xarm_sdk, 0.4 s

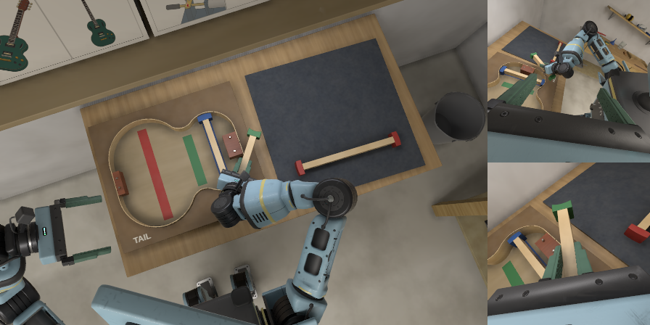R 508 -277 138, 64 -49 -60, -60 -80 1, 22. L 431 90 478, -10 -90 -42, -97 0 23, 110. Base. Camera 331 -211 1271, 16 -6 -99, -33 -94 0
right.set_servo_cartesian([507.9, -276.6, 138.3, 179.5, -53.3, -36.6])
right.set_gripper_position(166)
left.set_servo_cartesian([431.3, 89.7, 477.6, 151.8, -61.4, -65.1])
left.set_gripper_position(850)
base.move(0.0, 0.0, 0.0)

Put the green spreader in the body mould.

right.set_servo_cartesian([546.8, -211.1, 138.7, 179.4, -53.7, -19.7])
right.set_gripper_position(0)
left.set_servo_cartesian([431.1, 89.6, 477.3, 151.8, -61.4, -65.0])
base.move(-0.1, 0.0, 0.0)
